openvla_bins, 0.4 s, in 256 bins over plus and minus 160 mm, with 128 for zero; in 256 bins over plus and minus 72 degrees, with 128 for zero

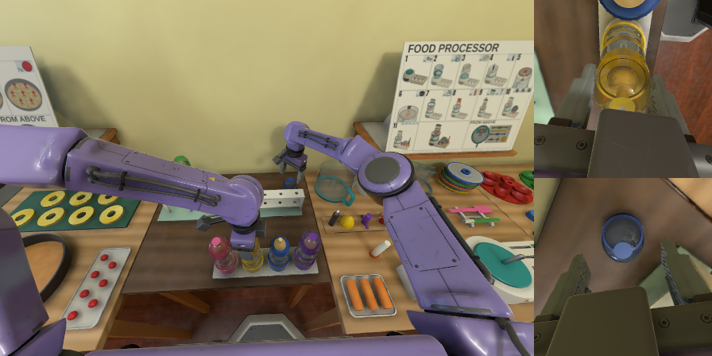R 105 -14 773, 0 68 74, 74 50 -45, 78. L -49 179 485, 0 68 74, -8 74 -67, 55. Base. Camera 640, 0 -68 -74

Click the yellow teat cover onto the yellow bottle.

128 128 128 128 128 128 210 128 126 126 128 128 128 111 128 128 128
